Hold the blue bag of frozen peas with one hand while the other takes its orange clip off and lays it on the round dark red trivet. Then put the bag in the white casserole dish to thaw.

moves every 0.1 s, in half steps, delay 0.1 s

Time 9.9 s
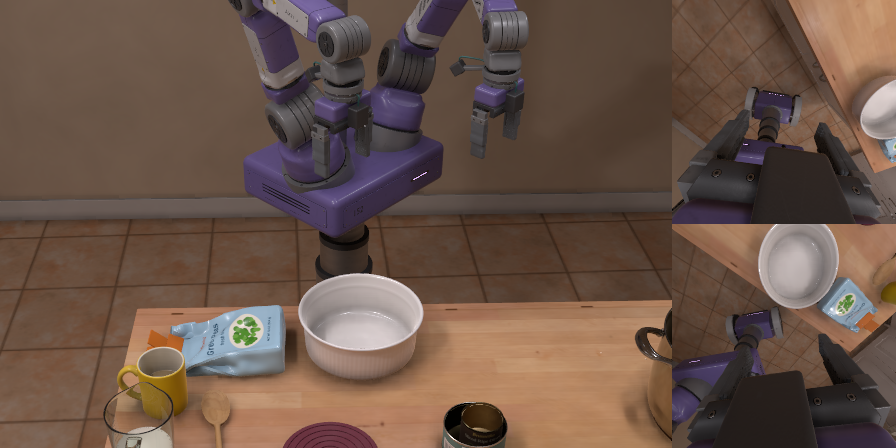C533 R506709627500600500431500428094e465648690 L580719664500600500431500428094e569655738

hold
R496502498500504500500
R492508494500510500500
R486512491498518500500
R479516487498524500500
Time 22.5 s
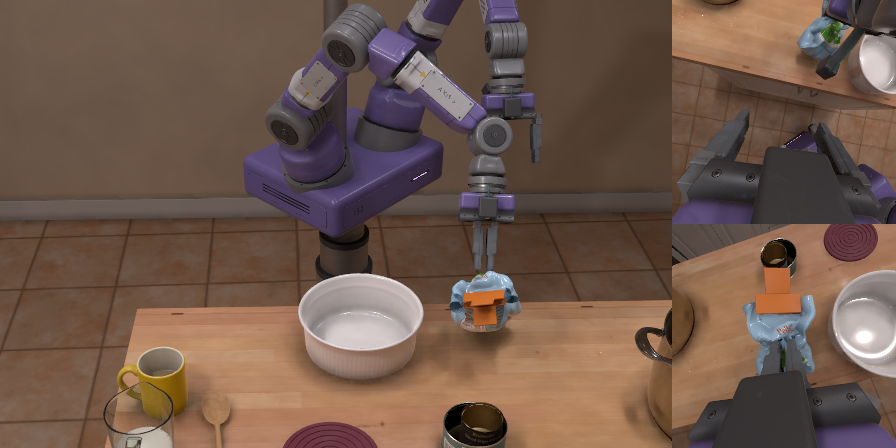C533 R568746600494581441400500509006e512663662 L587728662504590456400502494094e575650758

hold
R500502500
hold
R500500500
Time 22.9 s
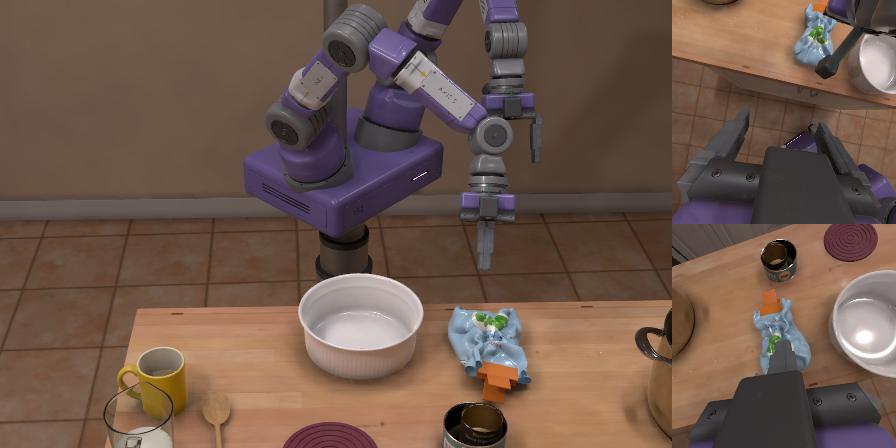C533 R569746600495581441400500509000e512663662 L587728662504590456400502494094e575650758

hold
hold
hold
hold
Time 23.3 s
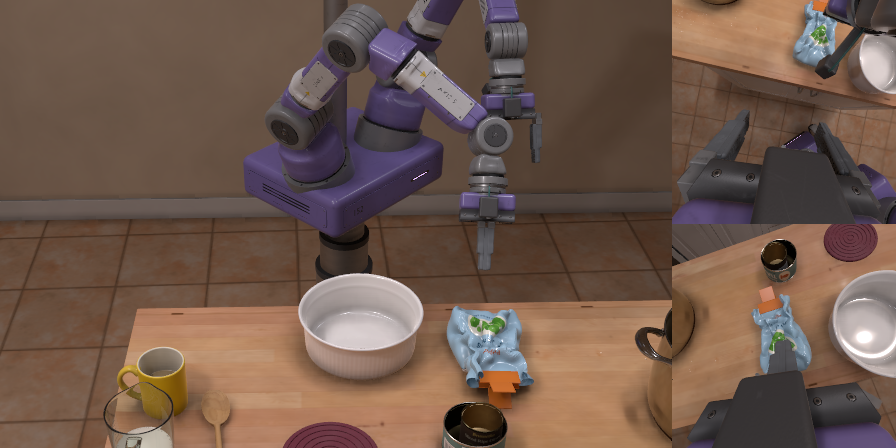C533 R569746600494581441400500509000e512663662 L587728662504590456400502494094e575650758

hold
hold
hold
hold
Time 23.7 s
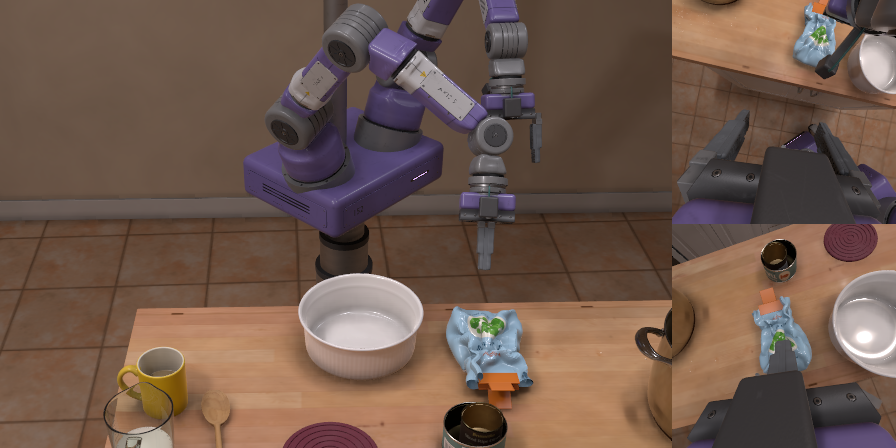C533 R569746600494581441400500509000e512663662 L587728662504590456400502494094e575650758

hold
hold
hold
hold
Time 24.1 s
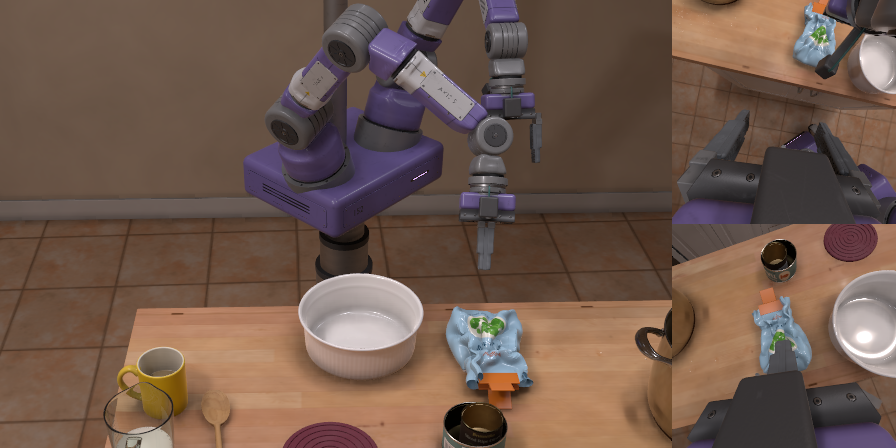C533 R569746600494581441400500509000e512663662 L587728662504590456400502494094e575650758

hold
hold
hold
R502508492504498500540
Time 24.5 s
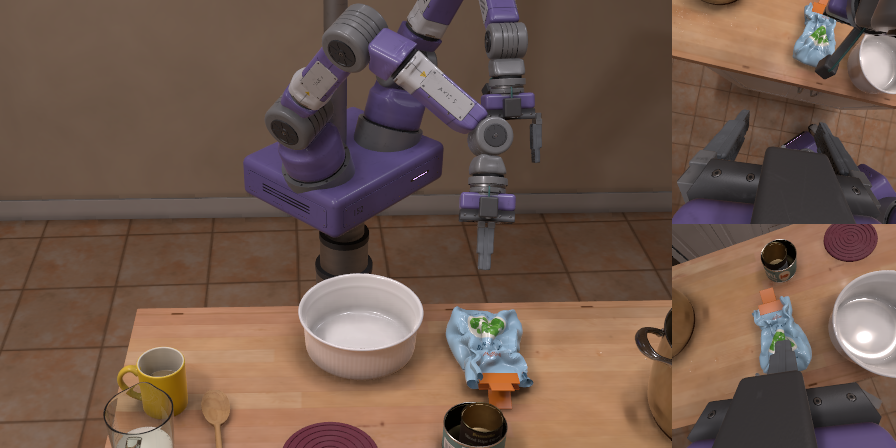C533 R569746600494581441400500509000e512663662 L587728662504590456400502494094e575650758

R501516484508498500540
R503526476514496499540
R505534470518494499540
R504542460522494499540
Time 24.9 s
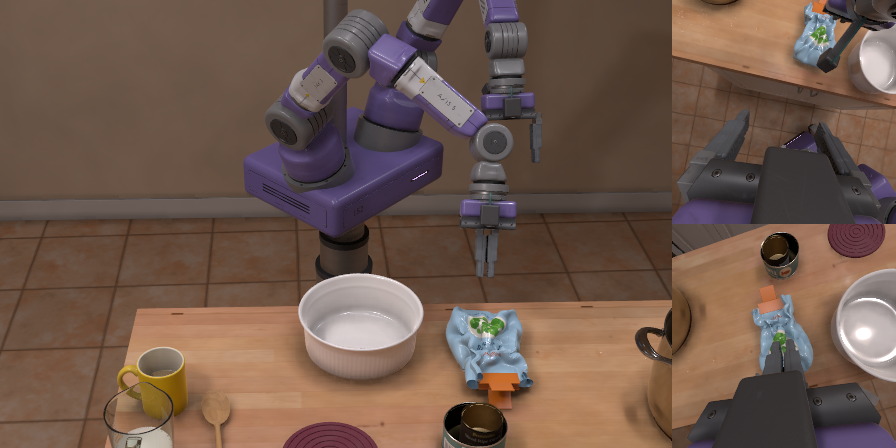C533 R569750597496584446400500508014e513666659 L587728662504590456400502494094e575650758

R506548454526492499540
R506552452526492499540
R506554454526492499536
R506562460522492499500
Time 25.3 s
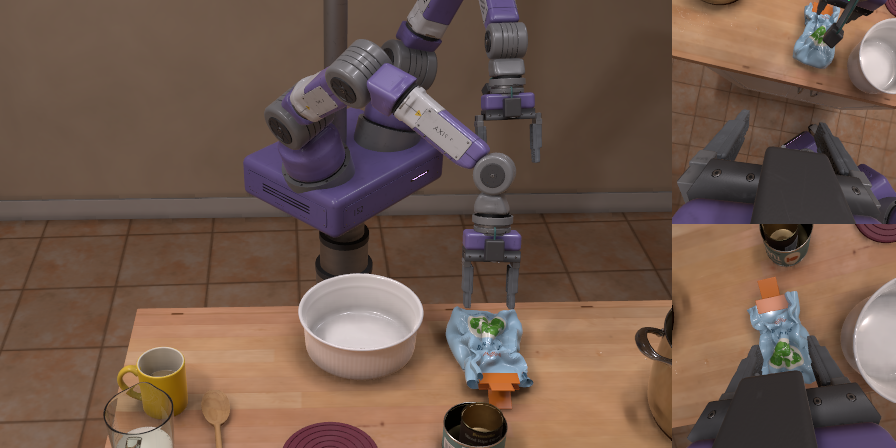C533 R570760587498593462400499502072e514677649 L587728662504590456400502494094e575650758

R505570466518494497500
R503570478510496498500
R499566486504498500500
R500556494
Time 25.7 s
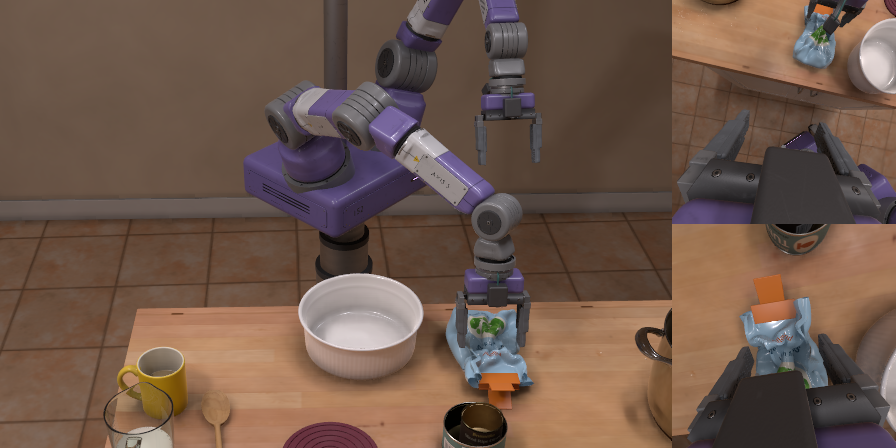C533 R571774580501597476400500498094e517693641 L587728662504590456400502494094e575650758

R502546496500500500460
R500532496500500500460
R500520498498500500460
R500510500
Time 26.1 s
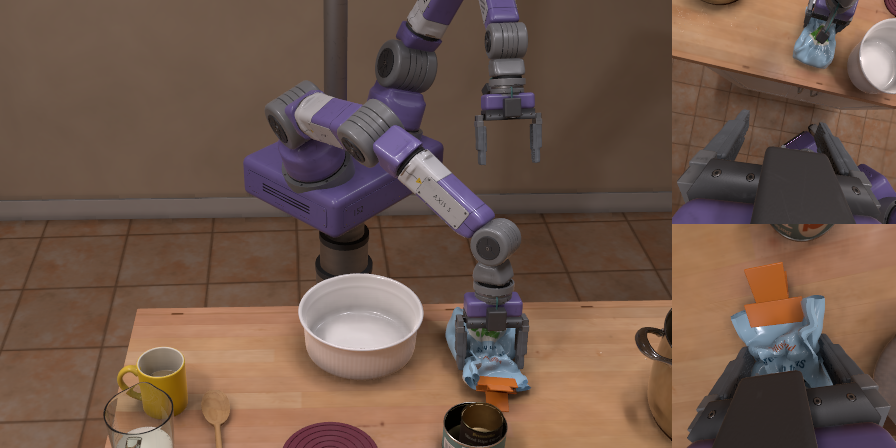C533 R572785579501597476400500497094e519700639 L587728662504590456400502494094e575650758

R500504502500500500500
R500502500502500500490
R500502500500500500490
R500500500500500500490
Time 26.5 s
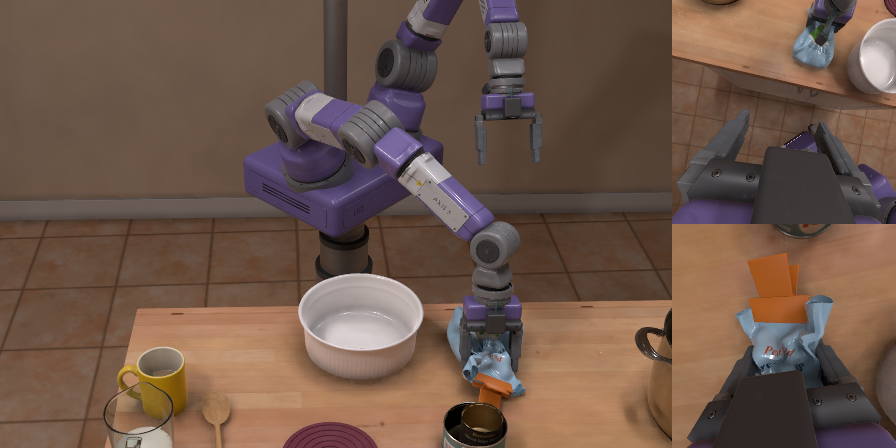C533 R571786579500597476400500497075e520700639 L587728662504590456400502494094e575650758

R500498500500500500490
R500500500500500500490
R500502500500500500490
R500500500500500500490
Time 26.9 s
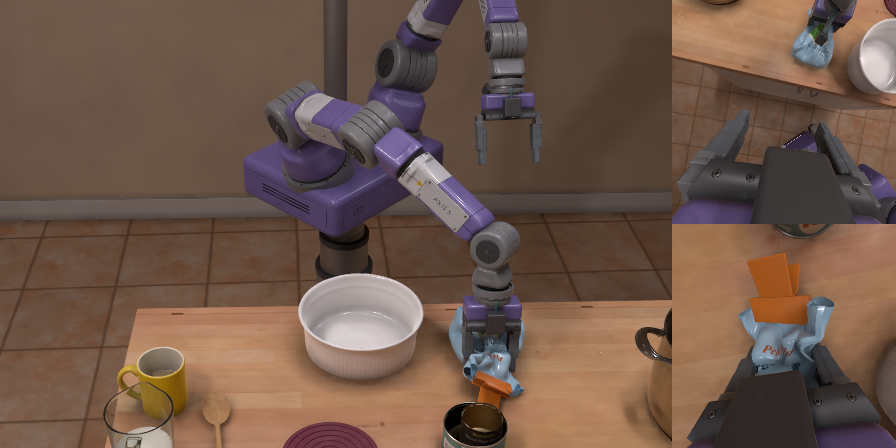C533 R571786579500597476400500497066e520700639 L587728662504590456400502494094e575650758

R500500500500500500490
R500500500500500500490
R500500500500500500490
R500500500500500500490
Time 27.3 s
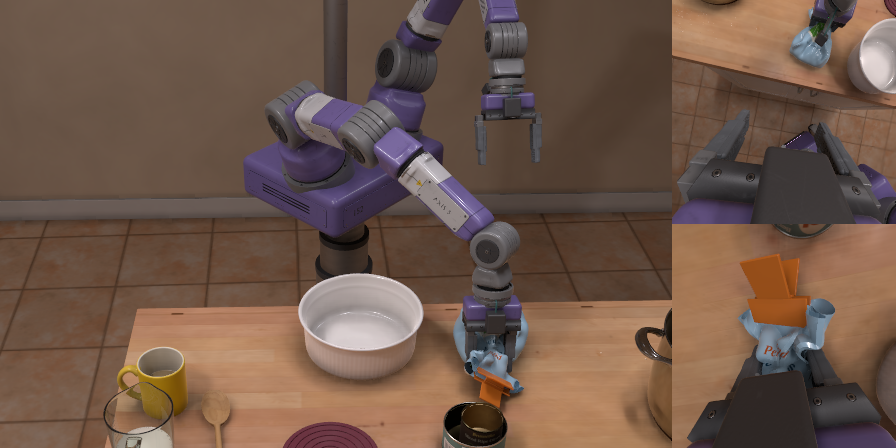C533 R571786579501597475400500497058e520700639 L587728662504590456400502494094e575650758

R500500500500500500490
R500502500502500500490
R500502500502500500490
R500502500500500500490
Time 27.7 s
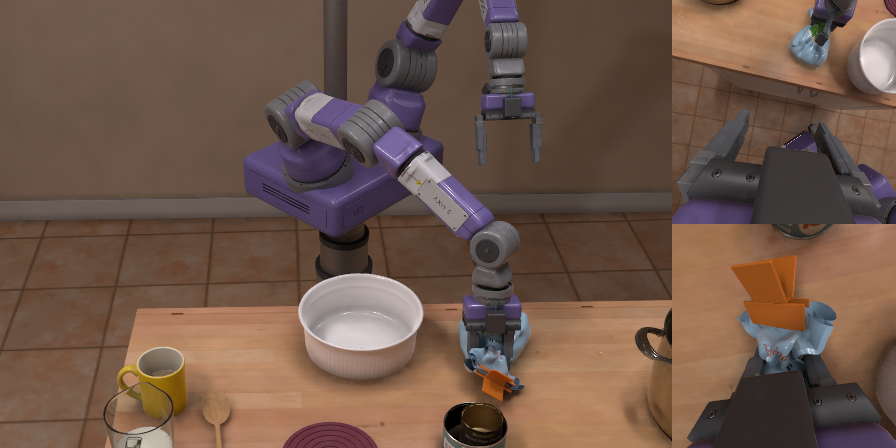C533 R571786579501597476400500497043e519700639 L587728662504590456400502494094e575650758

R500502500500500500490
R500502500500500500490
R500504500500500500490
R500504500500500500490
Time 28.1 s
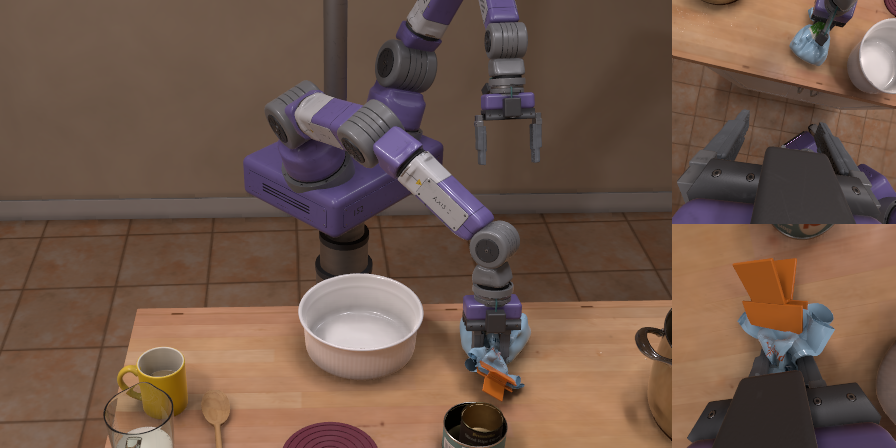C533 R571785579501597475400500497033e519699639 L587728662504590456400502494094e575650758

R500504502502500500490
R500500508502500500490
R499496514500500500490
R499492522500500500490
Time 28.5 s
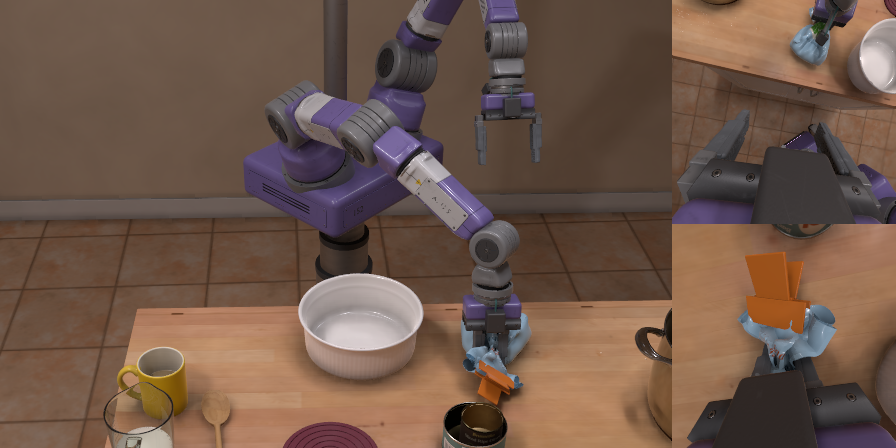C533 R571785580501597476400500497027e519699639 L587728662504590456400502494094e575650758

R499488530500500500490
R501490534500500500490e490474506
R500494536500500500490
R497498534502500502490
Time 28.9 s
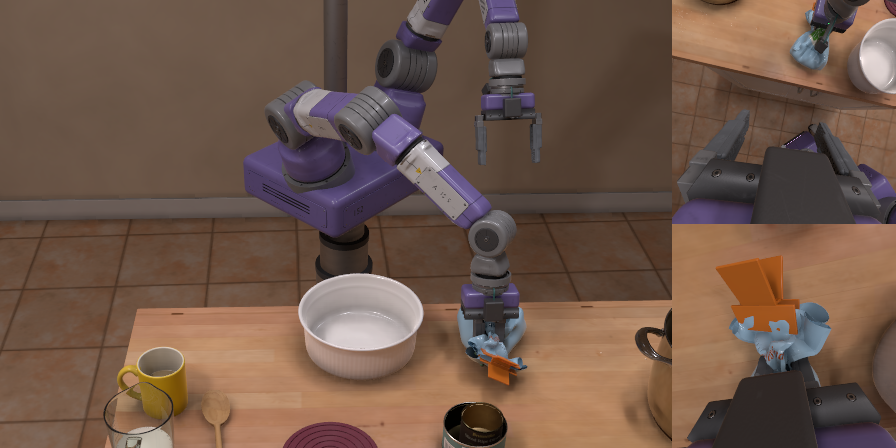C533 R571783586501597475400500497022e518693641 L587728662504590456400502494094e575650758

R499496528502500502490
R501498520500500500490
R501498514500500500490
R500498510502500500500
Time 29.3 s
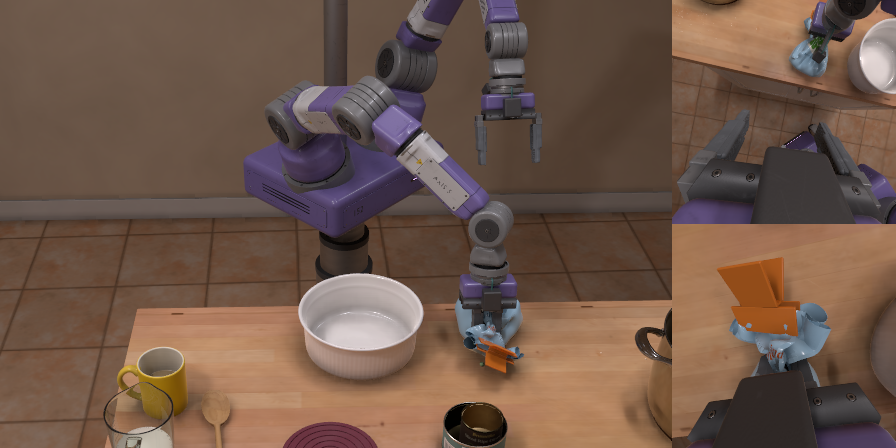C533 R571783592501597475400500497020e517689643 L587728662504590456400502494094e575650758

hold
hold
hold
hold
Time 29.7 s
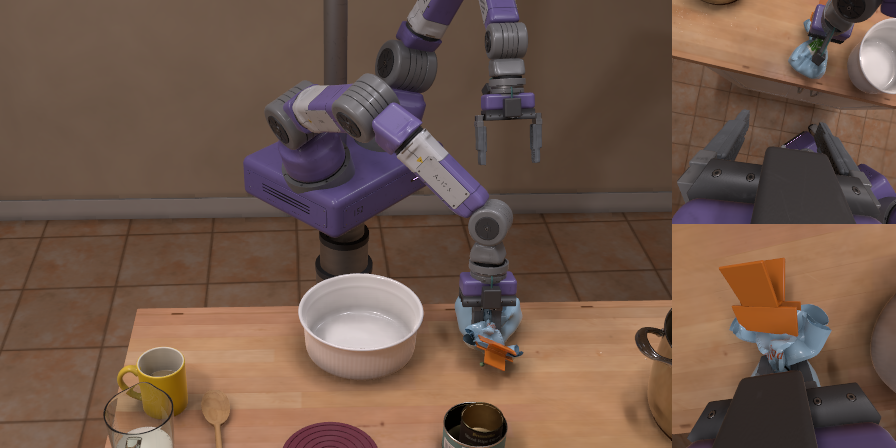C533 R571783593501597476400500497019e517689643 L587728662504590456400502494094e575650758

hold
hold
hold
hold
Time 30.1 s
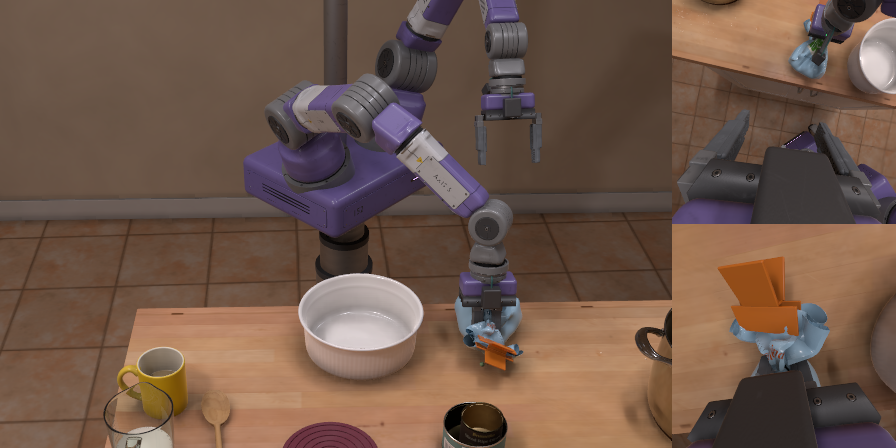C533 R571783593501597476400500497019e517689643 L587728662504590456400502494094e575650758

hold
hold
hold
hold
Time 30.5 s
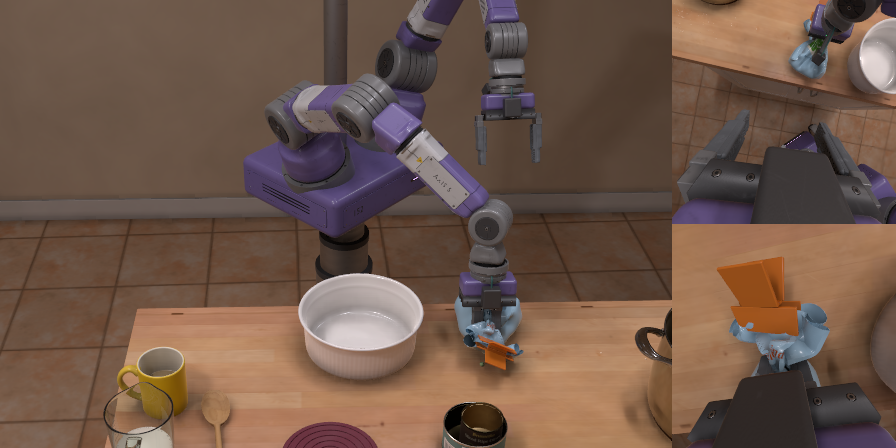C533 R571783593501597476400500497019e517689643 L587728662504590456400502494094e575650758

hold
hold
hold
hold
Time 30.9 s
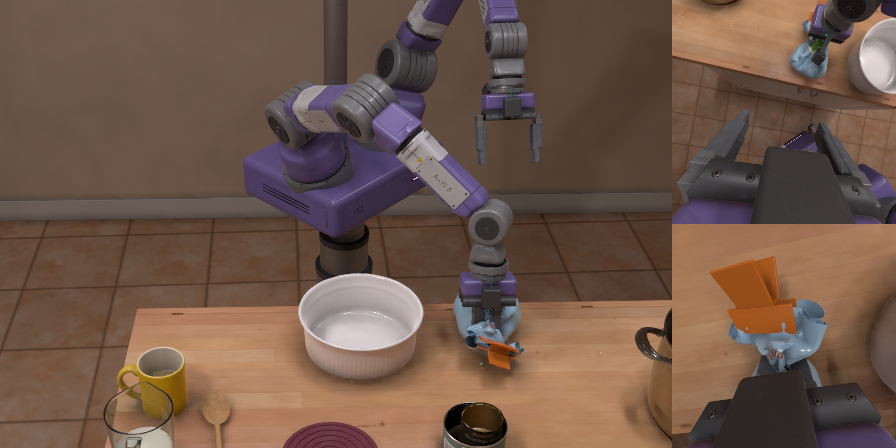C533 R571783593501597476400500497019e517689643 L587728662504590456400502494094e575650758

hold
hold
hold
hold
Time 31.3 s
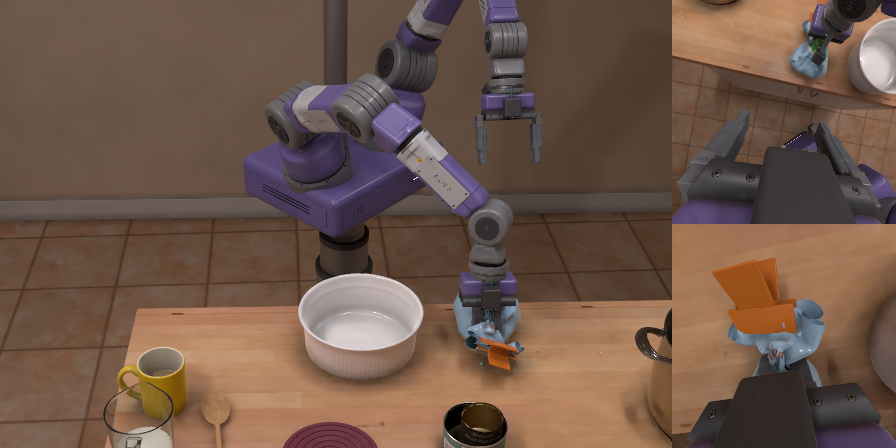C533 R571783593501597476400500497019e517689643 L587728662504590456400502494094e575650758

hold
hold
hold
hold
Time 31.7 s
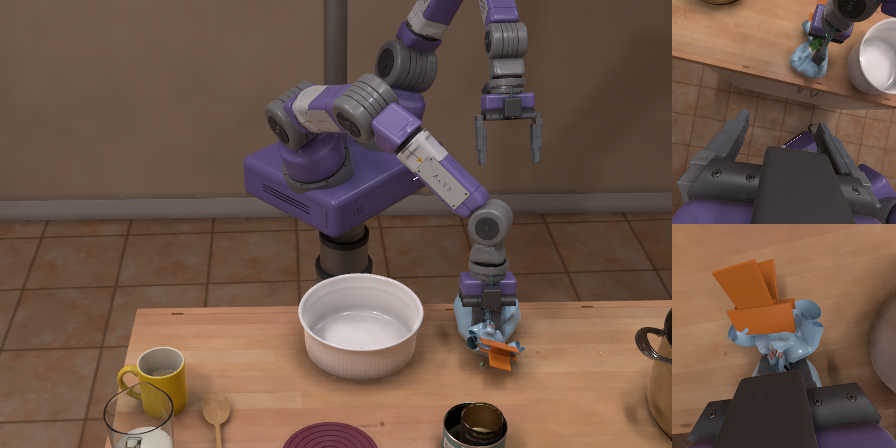C533 R571783593501597476400500497019e517689643 L587728662504590456400502494094e575650758

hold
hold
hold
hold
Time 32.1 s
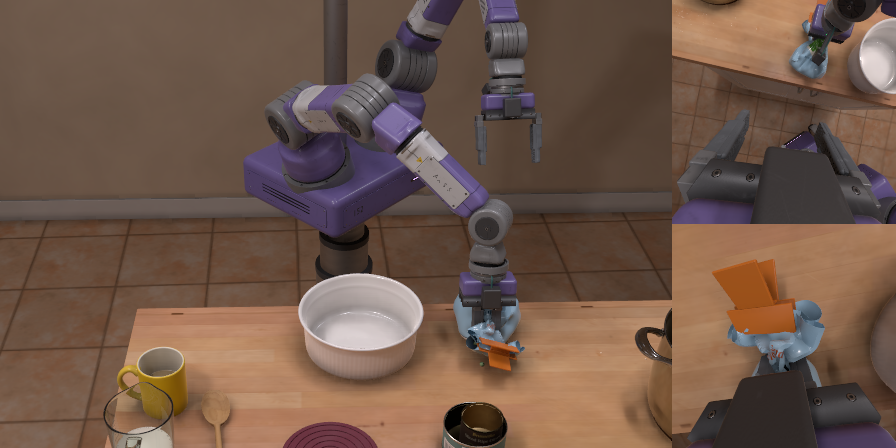C533 R571783593501597476400500497019e517689643 L587728662504590456400502494094e575650758

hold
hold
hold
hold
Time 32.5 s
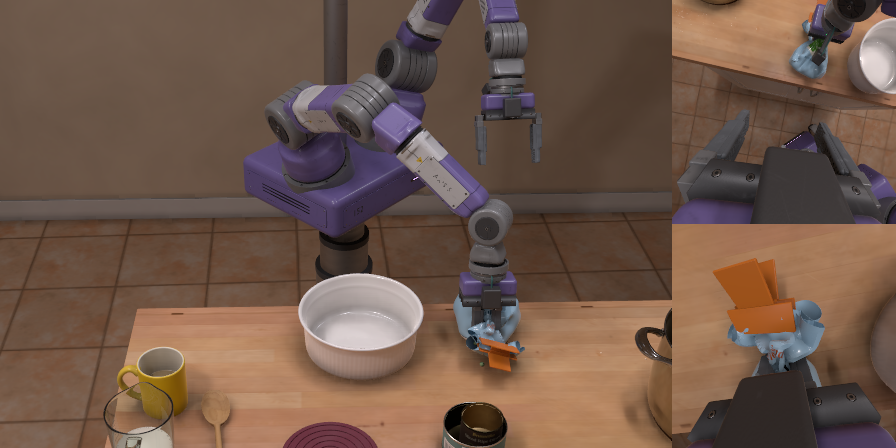C533 R571783593501597476400500497018e517689643 L587728662504590456400502494094e575650758

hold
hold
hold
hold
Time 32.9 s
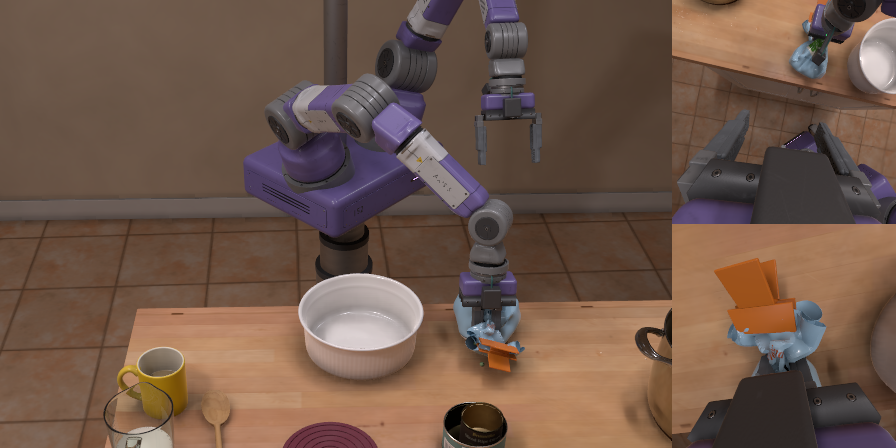C533 R571783593501597476400500497018e517689643 L587728662504590456400502494094e575650758

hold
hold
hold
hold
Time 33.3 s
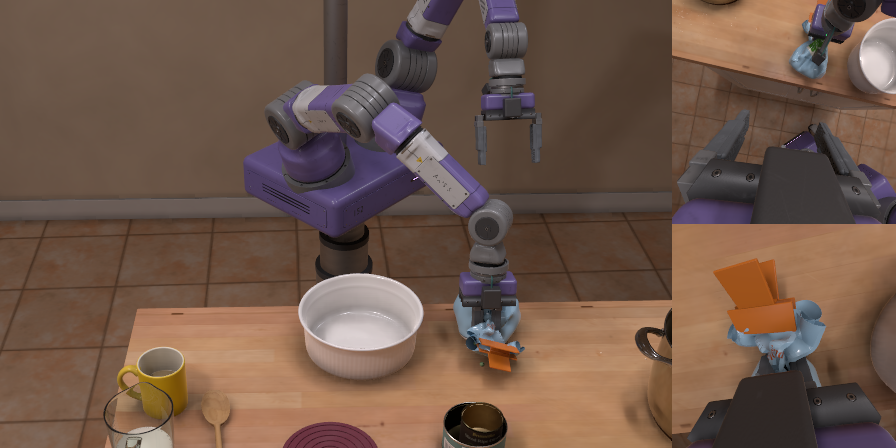C533 R571783593501597476400500497018e517689643 L587728662504590456400502494094e575650758

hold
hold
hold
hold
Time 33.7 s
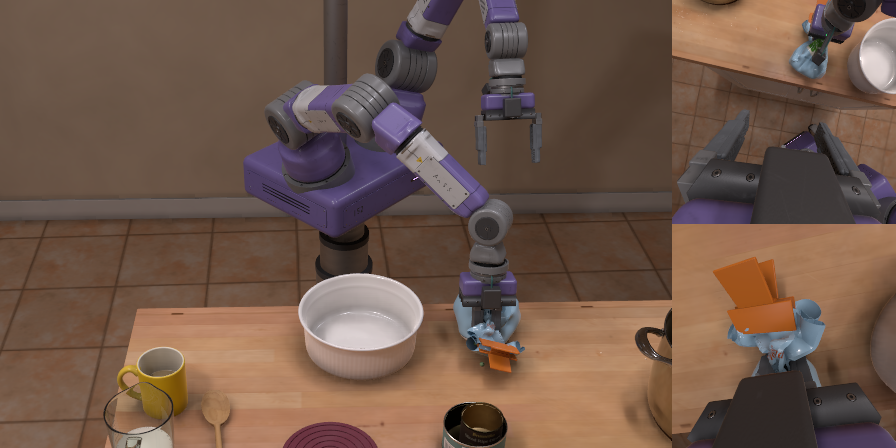C533 R571783593501597476400500497018e517689643 L587728662504590456400502494094e575650758

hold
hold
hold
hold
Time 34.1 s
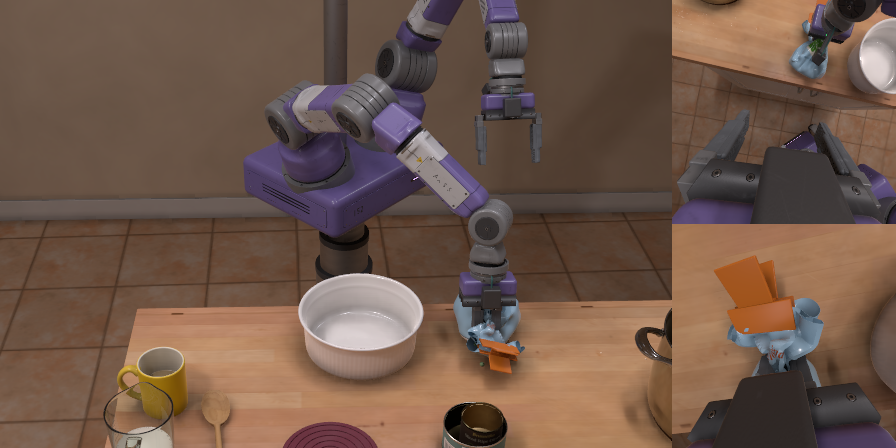C533 R571783593501597476400500497018e517689643 L587728662504590456400502494094e575650758

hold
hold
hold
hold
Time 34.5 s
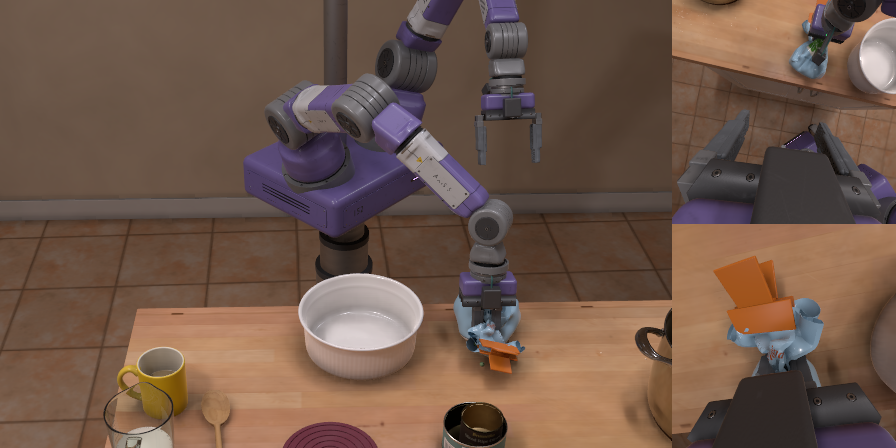C533 R571783593501597476400500497019e517689643 L587728662504590456400502494094e575650758

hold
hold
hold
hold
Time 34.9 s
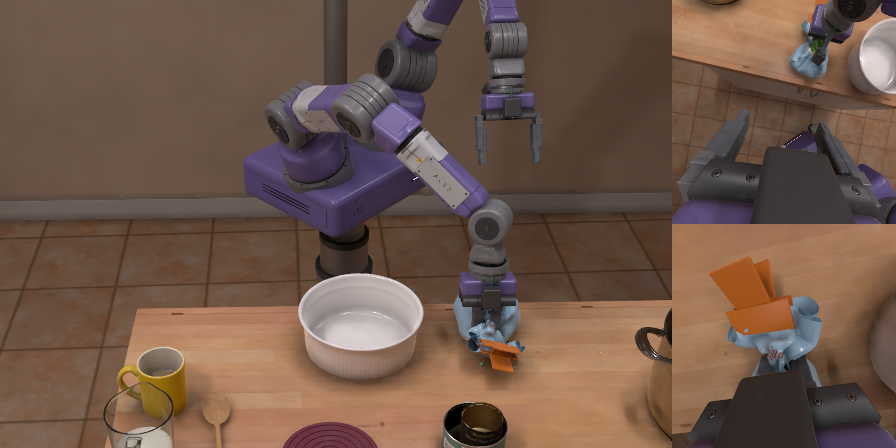C533 R571783593501597476400500497019e517689643 L587728662504590456400502494094e575650758

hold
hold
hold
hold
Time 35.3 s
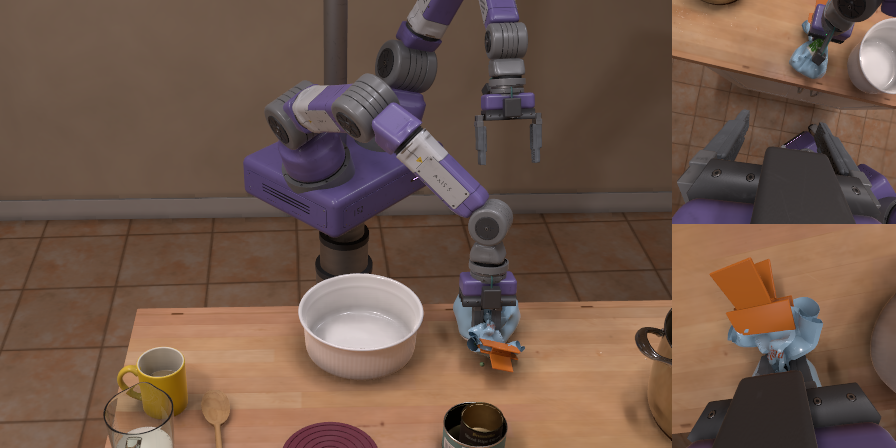C533 R571783593501597476400500497018e517689643 L587728662504590456400502494094e575650758

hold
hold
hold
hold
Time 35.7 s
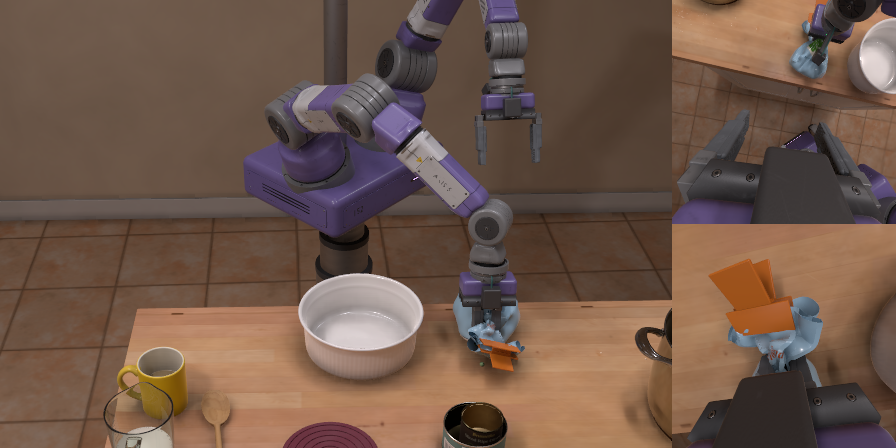C533 R571783593501597476400500497018e517689643 L587728662504590456400502494094e575650758

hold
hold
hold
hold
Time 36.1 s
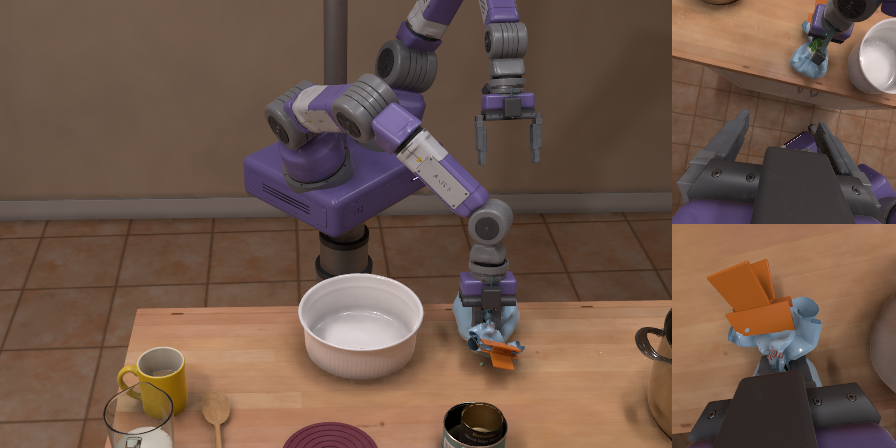C533 R571783593501597476400500497018e517689643 L587728662504590456400502494094e575650758

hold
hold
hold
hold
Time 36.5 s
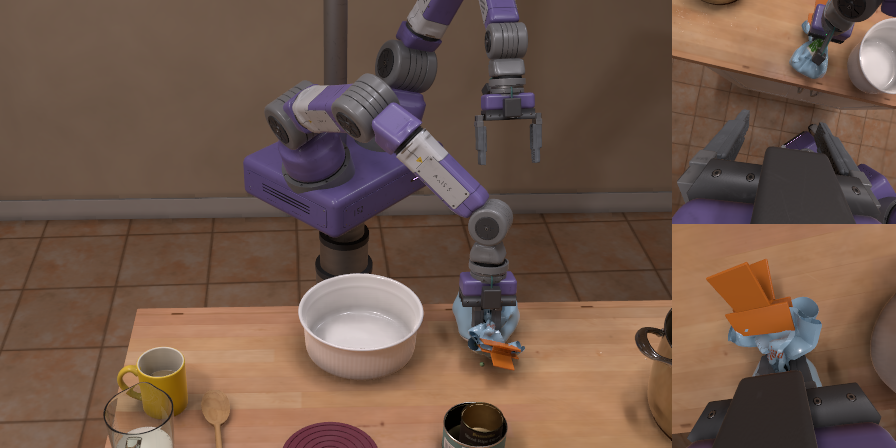C533 R571783593501597476400500497018e517689643 L587728662504590456400502494094e575650758

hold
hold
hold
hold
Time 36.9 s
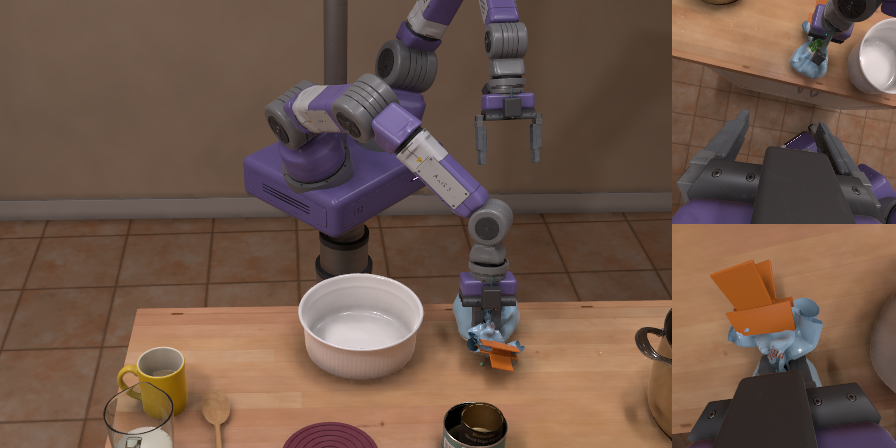C533 R571783593501597476400500497018e517689643 L587728662504590456400502494094e575650758

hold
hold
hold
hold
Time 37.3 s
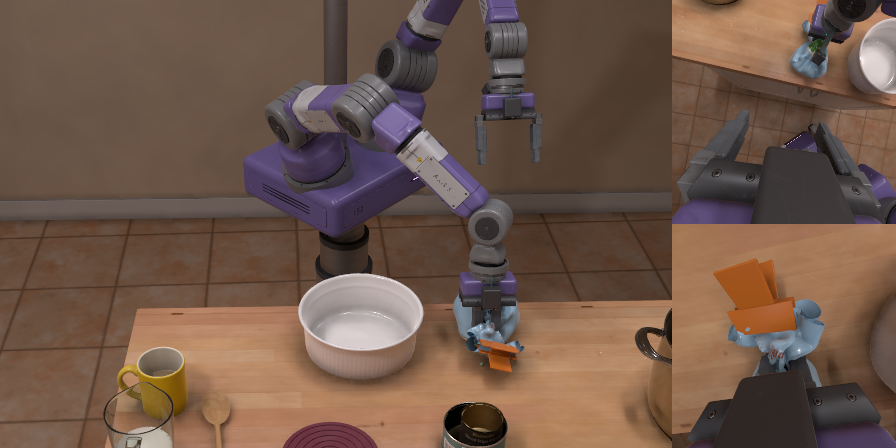C533 R571783593501597476400500497018e517689643 L587728662504590456400502494094e575650758

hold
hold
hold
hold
